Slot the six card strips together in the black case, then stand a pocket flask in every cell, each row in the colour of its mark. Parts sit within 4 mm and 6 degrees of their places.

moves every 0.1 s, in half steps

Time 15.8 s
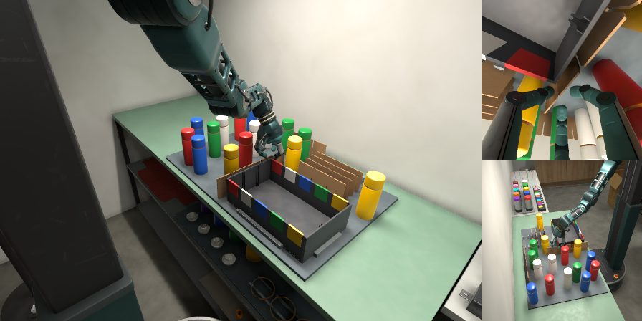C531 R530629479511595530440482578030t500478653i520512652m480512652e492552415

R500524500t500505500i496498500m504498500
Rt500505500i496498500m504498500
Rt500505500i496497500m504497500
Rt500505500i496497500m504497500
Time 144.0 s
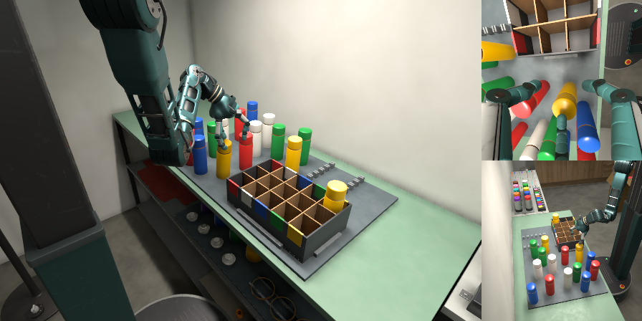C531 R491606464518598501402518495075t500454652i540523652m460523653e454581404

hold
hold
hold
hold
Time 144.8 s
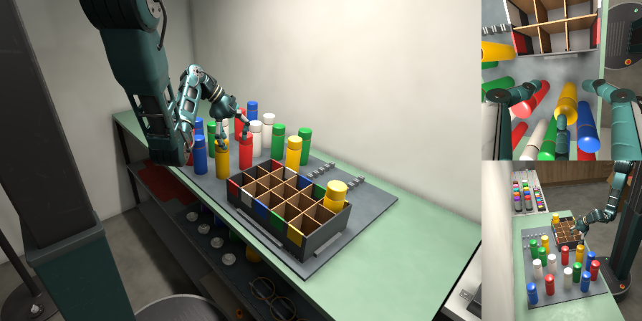C531 R491606464518598502402518495075t500454652i540523652m460523653e454581404

hold
R487496518
R474490536
R461486554
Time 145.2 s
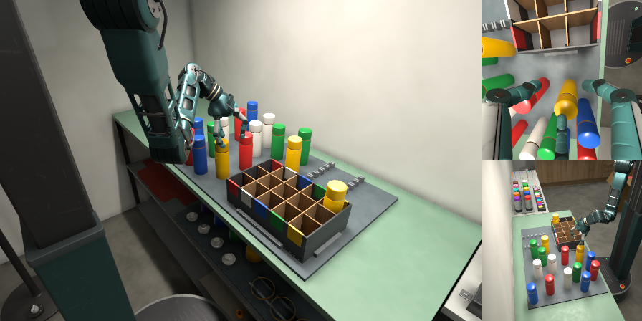C531 R489605468518598502402518495075t500454652i540523652m460523653e454580407

R457488557
R468500543
R483514521
R496516505
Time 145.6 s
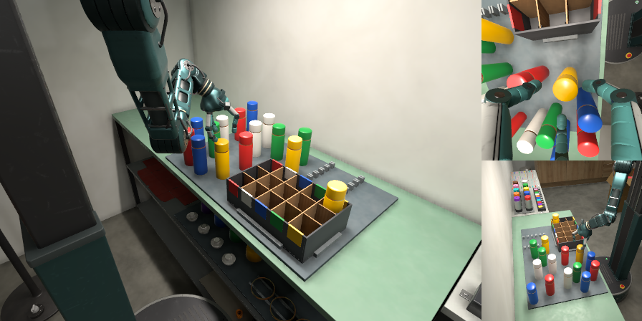C531 R482605477518598501402518495075t500454652i540523652m460523653e452578414

hold
hold
hold
hold
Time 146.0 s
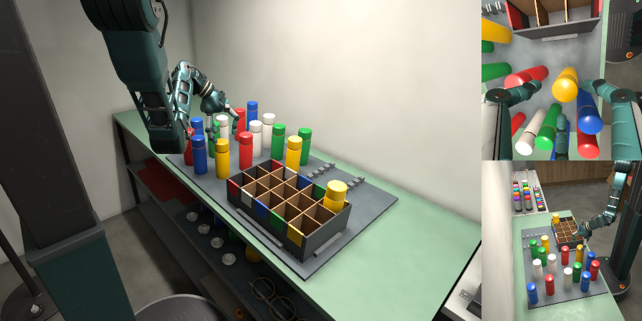C531 R482606476518598502402518495075t500454652i540523652m460523653e452578414

R500522500t500505500i496498500m504497500
R501544498
R500554496t500505500i496498500m504497500
R501548498t500505500i496498500m504497500
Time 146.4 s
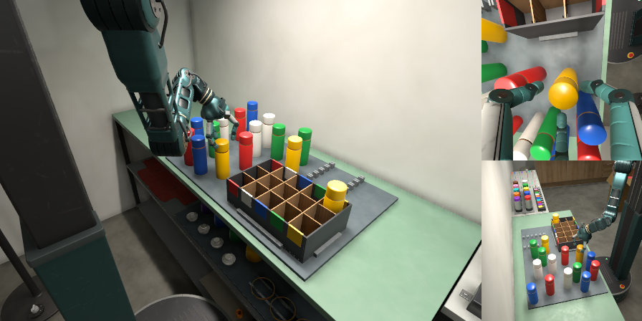C531 R482613476518598501402518495067t500459652i536521652m464521653e452579412

R500532500t500505500i496498500m504497500
Rt500505500i496498500m505497500
Rt500505500i496498500m505497500
Rt500505500i496498500m505497500
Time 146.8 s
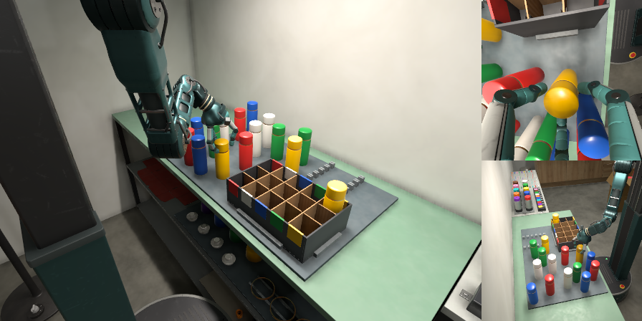C531 R482617476518598501402518495055t500465652i532519652m469518653e452579411

Rt500505500i496498500m505497500
Rt500502500i496498500m501500500
Ri499499500m502499499
Rt500507498i493496498m509495497
R500498500t500512496i486492495m516491494
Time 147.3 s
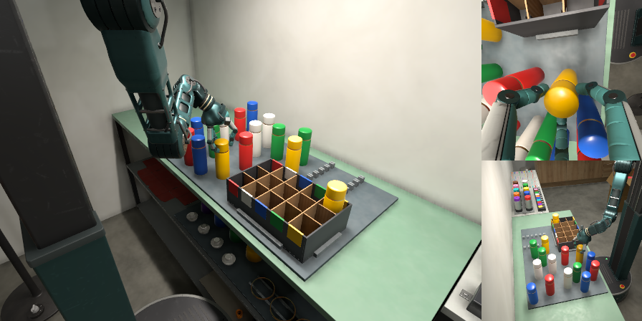C531 R482617476518598502402518495049t500468653i529517652m471517653e452579411

R500490500t500515495i482490493m520489492
R500472500t500515495
R504448497
R514416485t500514495
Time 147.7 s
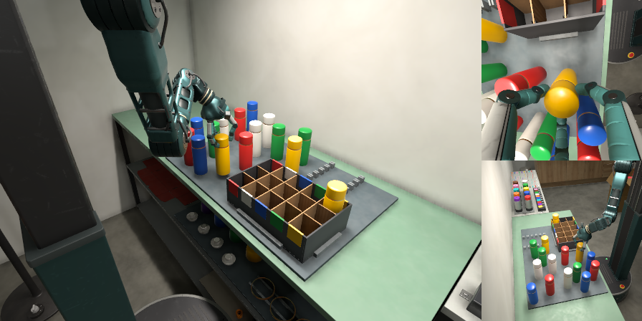C531 R483610476518598502402518495048t500469652i529517652m472516652e452579412

R528394469497504501500
R547392447499506502500
R566408427500510500500
R579432409498512499500
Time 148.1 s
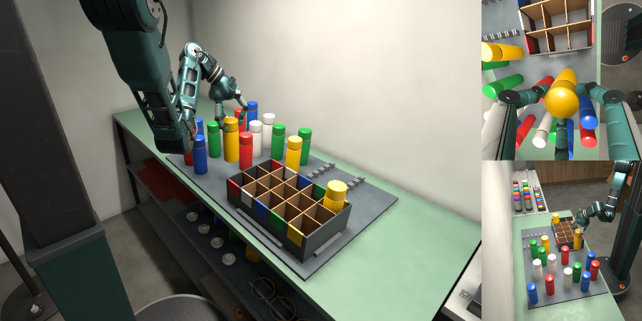C531 R493589464517598501402517500048t500469652i529517652m472516652e456578414

R587450402498512499500
R591460397498512499500
R592464396498514499500
R591464397498514499500
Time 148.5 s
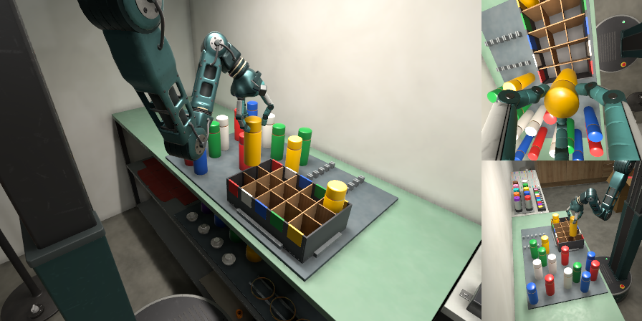C531 R511581443517599499402517509048t500469652i529517652m472516652e464579409

R591462397500512500500
R593462398500512500500
R591462399498512499500
R591462397498514499500
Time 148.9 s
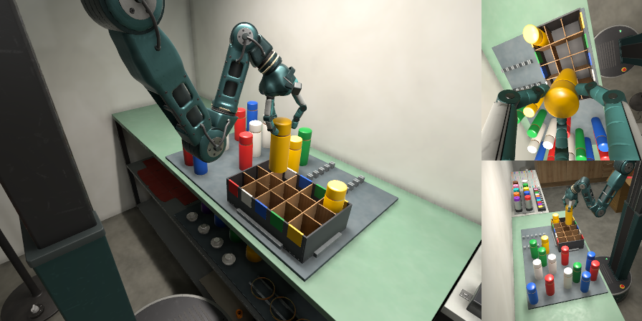C531 R530574422516599498403516517048t500469652i529517652m472516652e476577405

R591462399498514499500
R591464399498514499500
R589470403498512499500
R576496416501510498500
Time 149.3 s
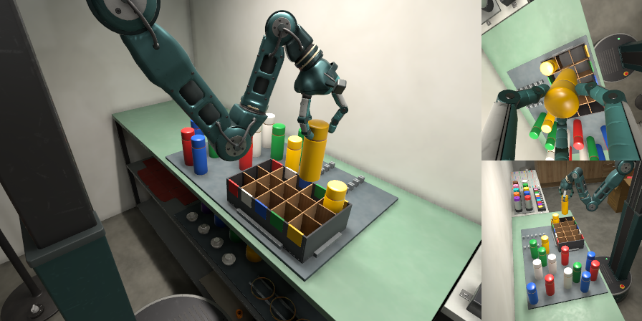C531 R548567402515599496405516526048t500469652i529517652m472516652e492572399

R557530436501508498500
R531574464
R511602486
R498596499
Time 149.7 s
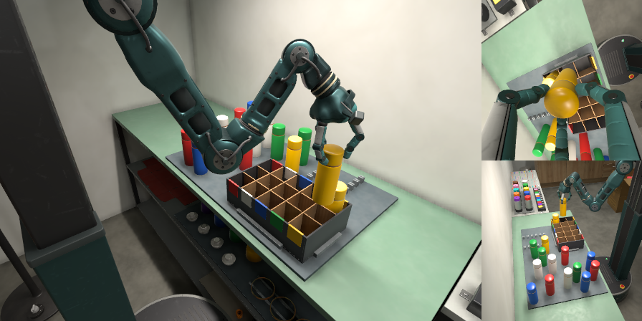C531 R555583395515599496405516528048t500469652i529517652m472516652e487576391

R496570503
R498536504
hold
hold
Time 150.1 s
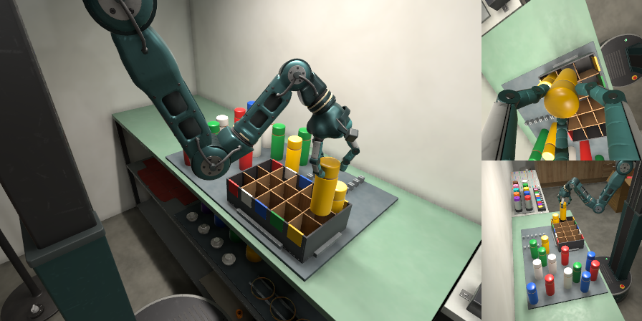C531 R554589395516599496405516528048t500469652i529517652m472516652e480579390

hold
hold
hold
R500520500
R503544499501500503500
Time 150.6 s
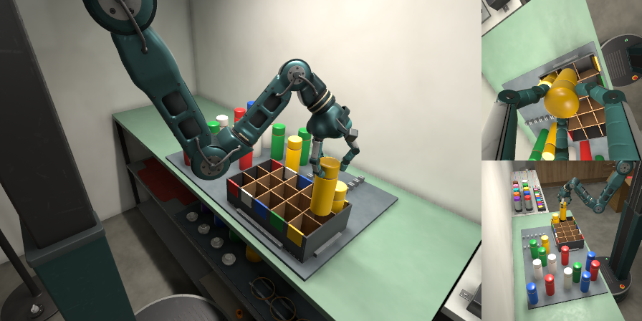C531 R554591395516599496405517528048t500469652i529517652m472516652e480579389

R503576499
R502592501
R497594501
R497576501
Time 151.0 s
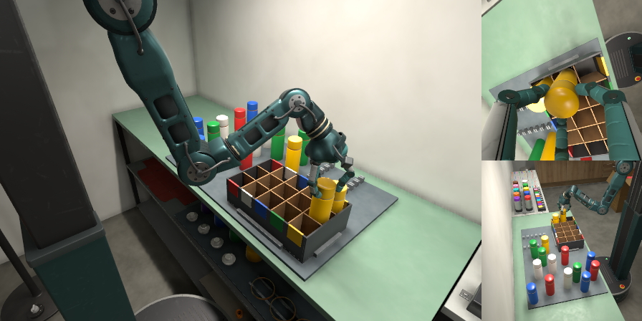C531 R555608395514599496405515528048t500469652i529517652m472516652e472582387

R500552500
R500530500
R500514500
hold
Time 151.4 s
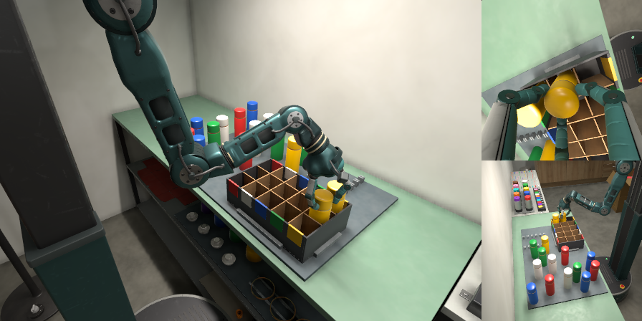C531 R555616395515599496405515528048t500469652i529517652m472516652e469582386

hold
Rt500510497i486493495m514492495
R500500500500502500500t500504499i495498499m505497499
Rt500499500i501500500m499500500
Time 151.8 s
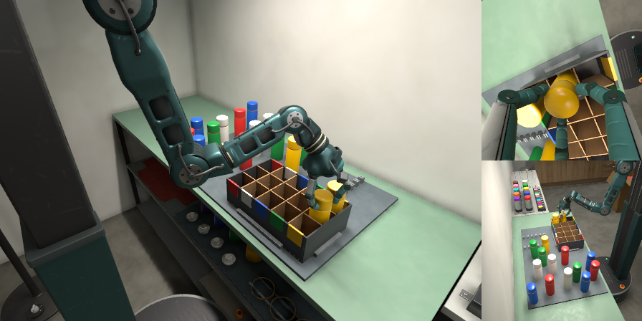C531 R555615395515599496405515529049t500468652i529517652m471517653e469582386

R500500500500500500500t500499500i501501500
Rt500498500i501501500m499501500
Rt500498500i502501500m498501500
Rt500494500i505503500m495503500
R500494500t500489500i509505500m491505500
R500476500t500489500m491505500
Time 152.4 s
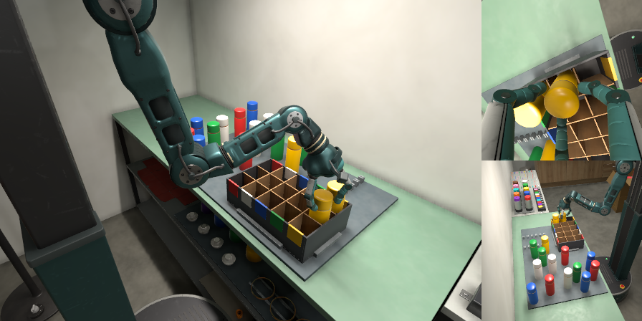C531 R555615395515599496405515529063t500461653i535520652m466520653e469582386

R500454504
R499428524
R498412550499500497500
R496428587
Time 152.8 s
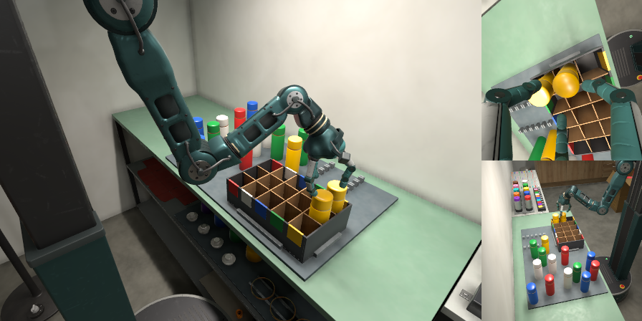C531 R555602400516599496406517529075t500454653i540523652m460523653e474581389

R495460617499500497500
R495484635499500497500
R495494640498500495500
R494500641498500495500
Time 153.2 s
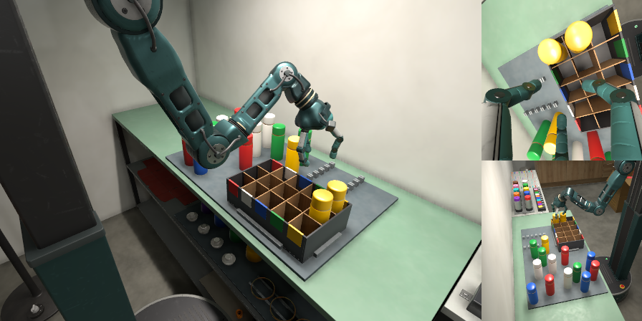C531 R554597425519598495406519528076t500454653i540523652m460523653e479577401

R493500639
R493500639500500496500
R495500640500500496500
R494500637500500496500
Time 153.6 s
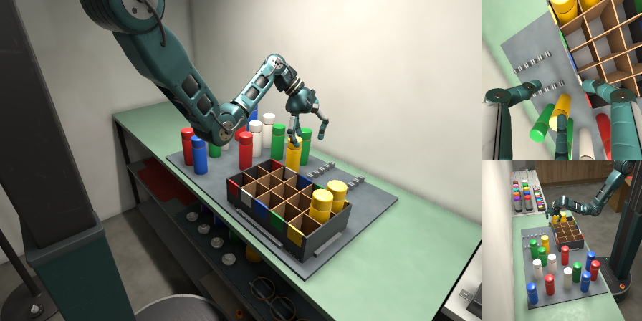C531 R553597454522597493407523528076t500454653i540523652m460523653e483570417

R496502633500498496500
R495512617500498496500
R496526591499500497500
R496540554501500498500
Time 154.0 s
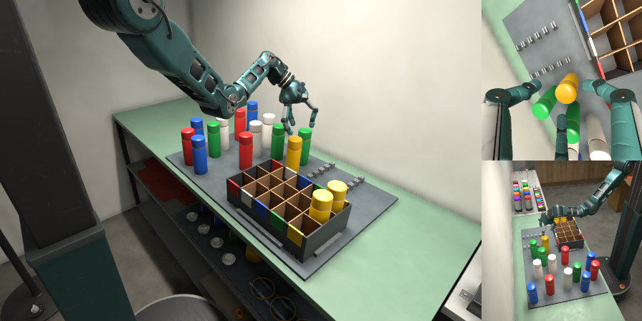C531 R552599478524597492407526528076t500454653i540523652m460523653e485558433

R499544521
R499532502
hold
hold
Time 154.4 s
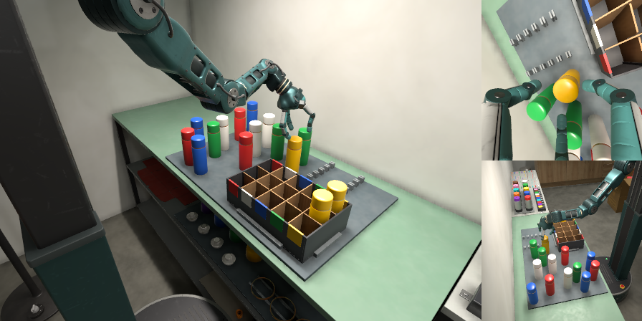C531 R552605481525597493407526528076t500454653i540523652m460523653e485557435

hold
hold
R500524500t500505500i496498500m505497500
R502548501
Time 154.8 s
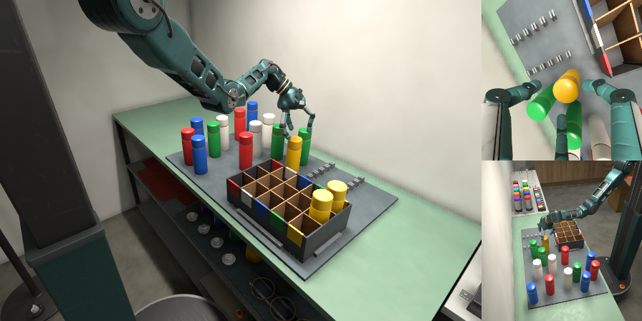C531 R552606481525597493407526528074t500455653i539523652m460523653e485557435

R502562501t500505500i496498500
R502554501t500505500i496498500m505497500
R500534500t500505500i496498500m505497500
R500512500t500505500i496498500m505497500
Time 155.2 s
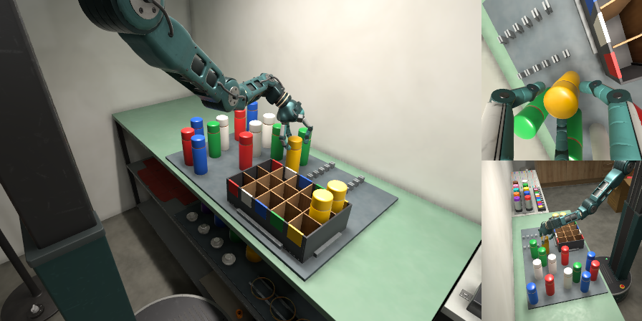C531 R552617481525597493407526528061t500462653i534520652m467519653e486556435

Rt500505500i496498500m505497500
Rt500505500i496498500m505497500
Rt500505500i496498500m505497500
Rt500501500i499499500m501499500
Rt500505498i493496498m508495497
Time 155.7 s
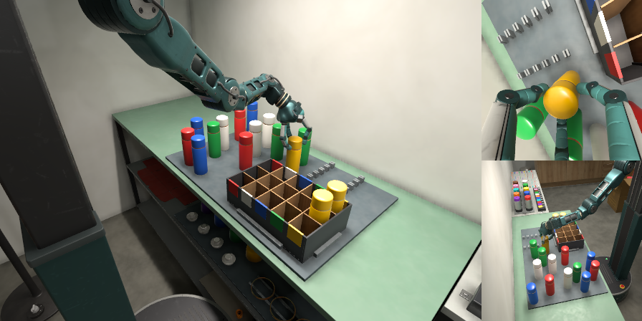C531 R552617481525597493407526528052t500467653i531518653m471517653e486556435

Rt500511496i486492495m515492494
R500498500t500515494i481489492m520489491
R500492500
R500474500t500514495i482490493
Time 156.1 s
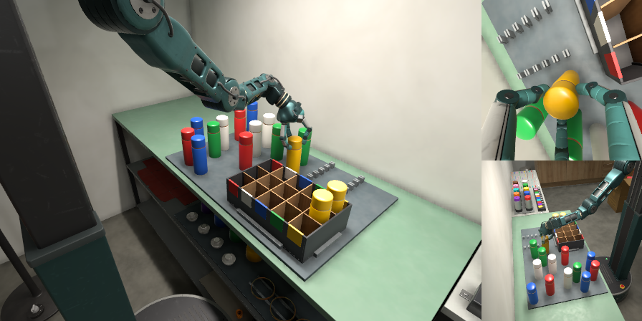C531 R552617481525597493407526528048t500468652i530517652m472516652e486556435

R500452500t500513496
R499418493
R498394481
R495386455
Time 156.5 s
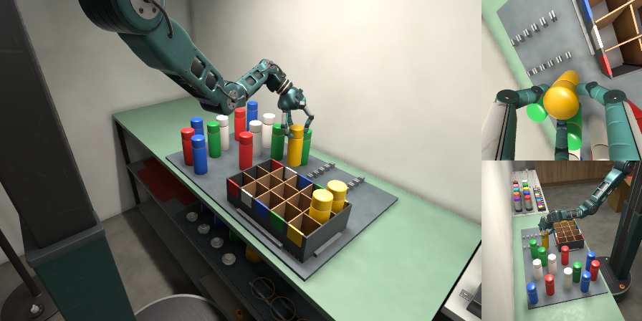C531 R552602480525597493407526528049t500468652i530517652m472516652e485558433

R494392430
R489414402
R488434386
R487454374
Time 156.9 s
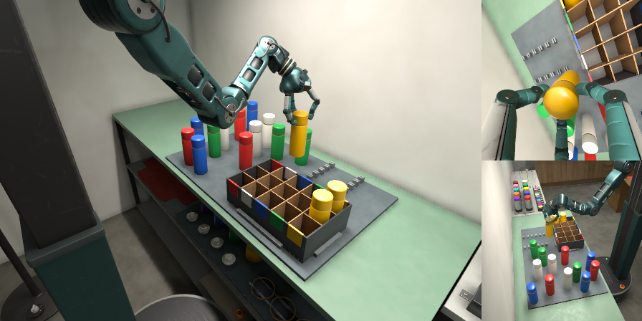C531 R550584462525597494407526528049t500468652i530517652m472516652e484565425

R487462370
R487468365
R488468368
R488468368499502502500
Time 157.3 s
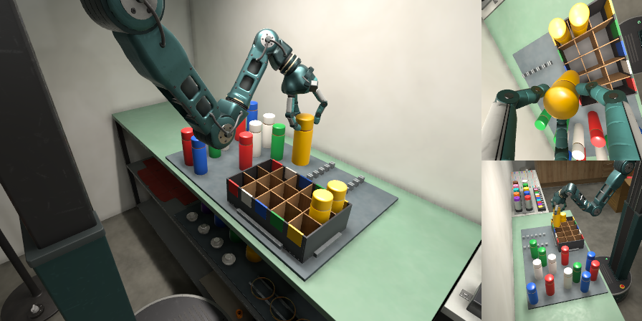C531 R547577435525597494407526528049t500468652i530517652m472516652e482573412

R488468368
R486468367
R487466370497500501500
R486468371
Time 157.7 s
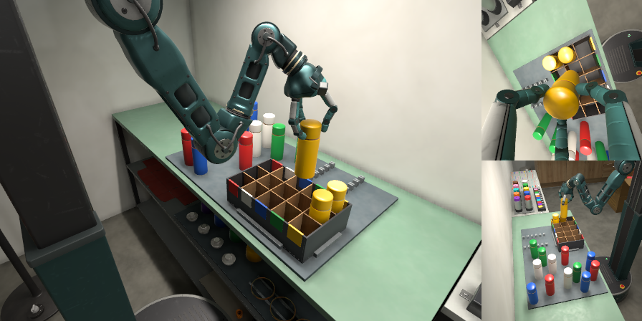C531 R544570408524597494407525528049t500468652i530517652m472516652e484575400

R486476376
R489508397499500502500
R492542425
R495580460
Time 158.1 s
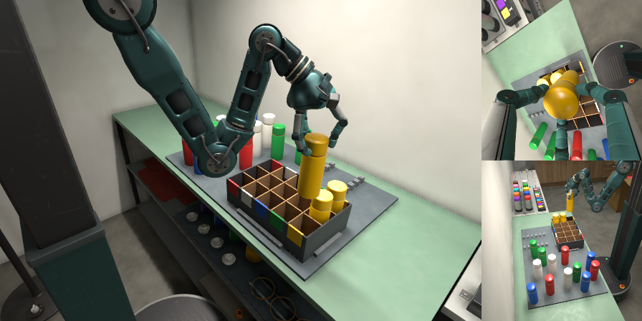C531 R542571387523597493407524528049t500468652i530517652m472516652e482578389

R498600486
R498592499
R499564502
R502532501
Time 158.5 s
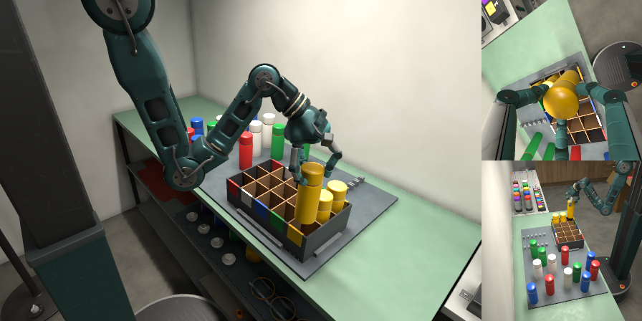C531 R541589385523597493407524528049t500468652i530517652m472516652e465583384

hold
hold
hold
hold
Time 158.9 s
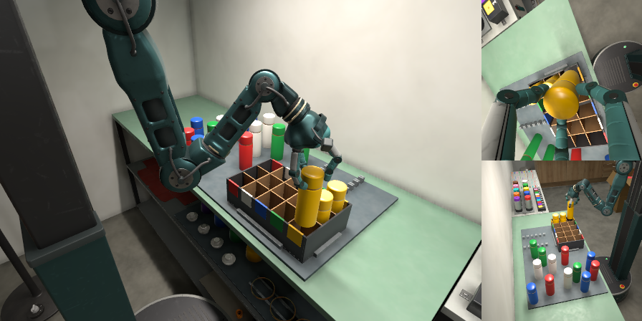C531 R542590385523597493407524528049t500468652i530517652m472516652e464583384

R499518502
R501542503502500501500
R499574502
R500592500
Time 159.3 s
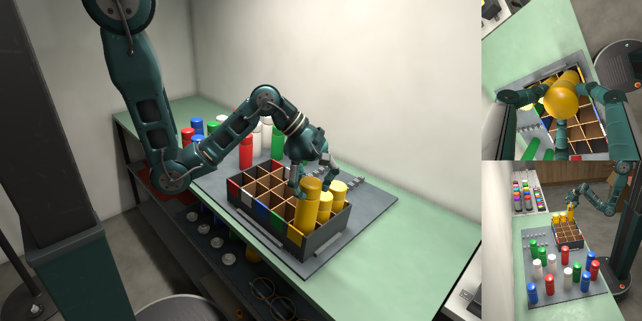C531 R542601385522597494407523528049t500468652i530517652m472516652e459584383

R498592499
R500574500
R500552500
R500532500
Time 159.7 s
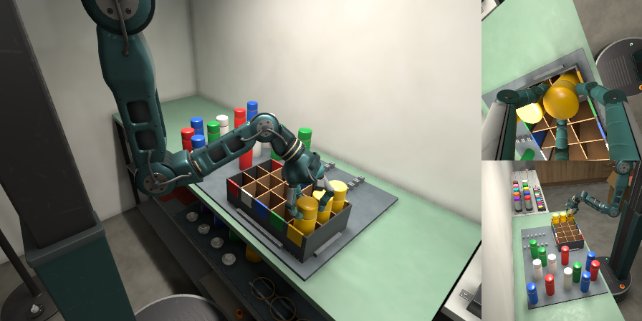C531 R542615385523597494407523528049t500468652i530517652m472516652e451584382

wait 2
R500498500
hold
R500500500t500510497i486492495m514492495
Rt500503499i495497499m505497499
Rt500499500i501500500m499500500
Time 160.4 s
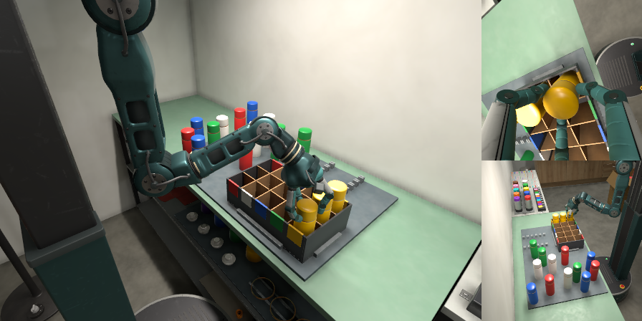C531 R542616385523597494407524528050t500467652i530517652m472516653e450584381

Rt500499500i501501500
Rt500498500i502501500m499501500
Rt500498500i502501500m498501500
Rt500494500i504503500m494503500
R500498500t500489500i509505500m490506500
R499494502i507504500
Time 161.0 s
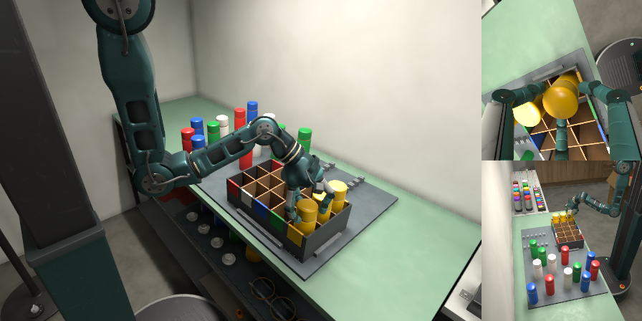C531 R542616385523597494407524528064t500460652i535520652m466520653e450584381

R499476502
R500456504
R500428522500496500500
R500414547501492503500
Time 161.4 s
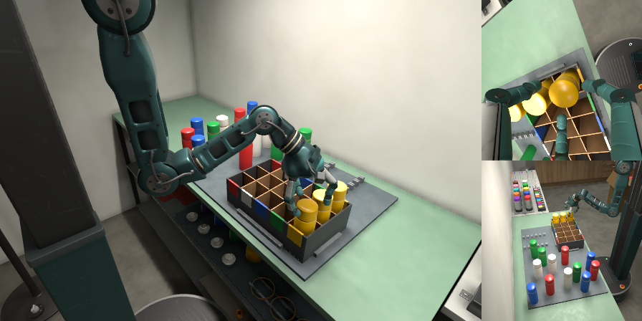C531 R542608387523597494407524527075t500454652i540523652m460523653e454584382

R499428581501488503500
R499456613499482502500
R497480632499480502500
R499494637501478503500
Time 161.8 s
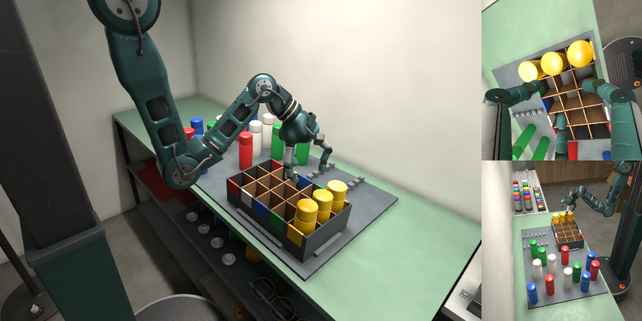C531 R541597408523597496404523516075t500454652i540523652m460523653e464583388

R497500636501478503500
R498500634501478503500
R498500634501478503500
R500500635501478503500
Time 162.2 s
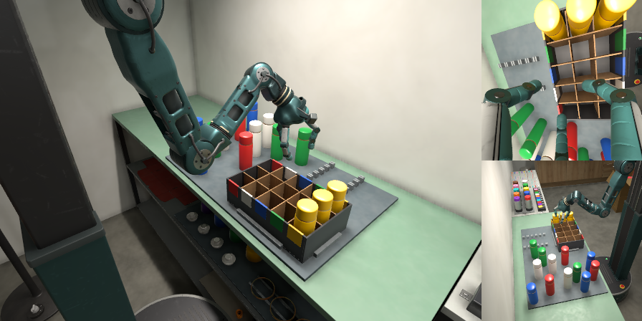C531 R541597436521598499402521501075t500454652i540523652m460523653e470580399

R499500637501478503500
R497500636501478503500
R497500636502478501500
R500498635502478501500
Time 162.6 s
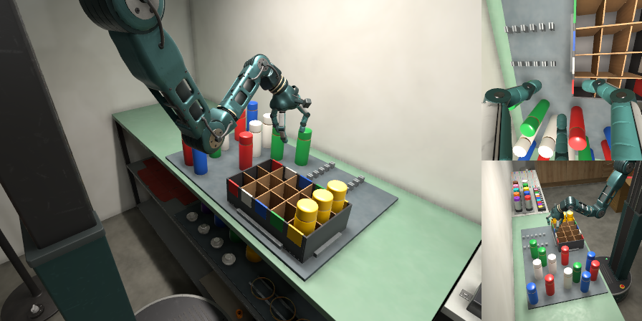C531 R540597464519598502403519486075t500454652i540523652m460523653e476574414

R500498635502478501500
R499500637501478503500
R499500637501478503500
R499502631502478501500
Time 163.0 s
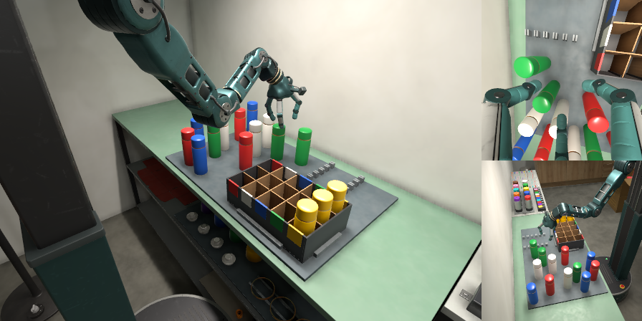C531 R540597492517598504406518471075t500454652i540523652m460523653e480563430

R499512613502480501500
R500528589502484501500
R502540552
R501544521
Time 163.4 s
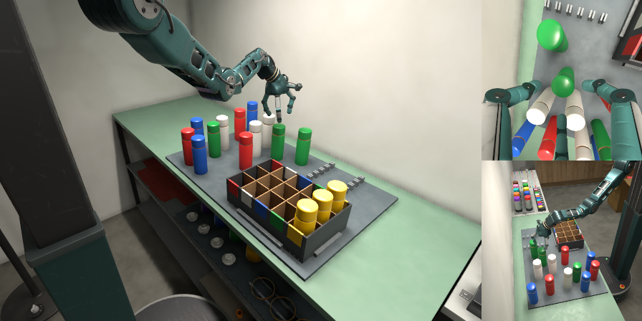C531 R539602511516599505409517461075t500454652i540523652m460523653e483550442

R502530501
R503512499
hold
hold
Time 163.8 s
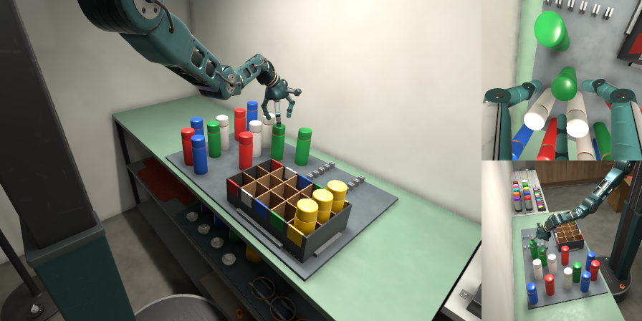C531 R540606511516598506409517461075t500454652i540523652m460523653e483550442

R501500498
hold
hold
hold
